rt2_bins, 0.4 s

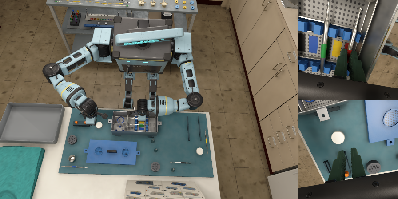R 491 -271 164, 1 0 -100, 100 0 1, 12. L 402 15 44, -6 -1 -100, -100 0 6, 6. Base. Camera 976 4 1358, -48 4 -88, -2 100 5

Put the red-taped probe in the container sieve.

0 128 128 128 128 128 128 226 128 128 130 128 128 127 205 128 128 128
